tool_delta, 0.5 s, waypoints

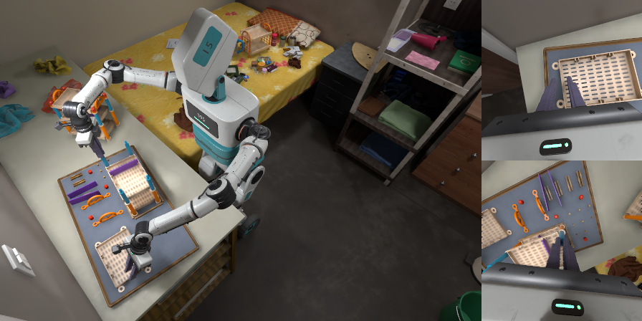R -593 979 760, 0 100 -1, -11 1 99, 8. L -401 1152 300, -36 88 -29, -63 0 77, 27. Base. Camera 1218, 2 80 60, 100 -3 0

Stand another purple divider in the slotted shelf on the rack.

R500500491499500500515 L500501501 B500500500
